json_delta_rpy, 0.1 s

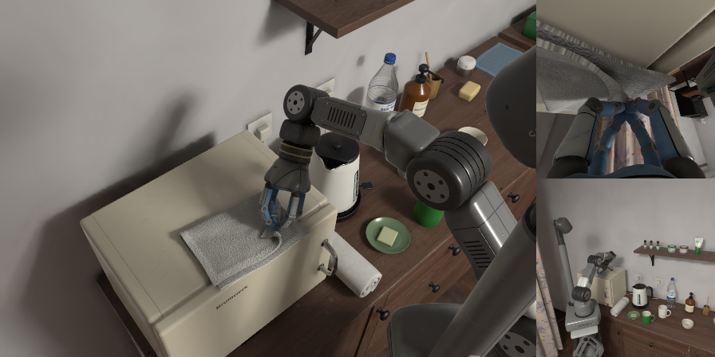R 192 409 1173, -61 18 -77, -72 -52 45, 2, tips 0 -9 120, 7 0 119, 0 6 118, -5 0 117. Camera -318 372 1891, 66 7 -75, 10 -100 0

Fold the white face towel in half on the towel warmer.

{"arm": {"grip": 0.16, "thumb": {"thumb_x": 0.0, "thumb_y": -9.2, "thumb_z": 3.2}, "index": {"index_x": 12.2, "index_y": 0.0, "index_z": 5.2}, "middle": {"middle_x": 0.0, "middle_y": 11.2, "middle_z": 5.1}, "ring": {"ring_x": -11.0, "ring_y": 0.0, "ring_z": 5.1}}}
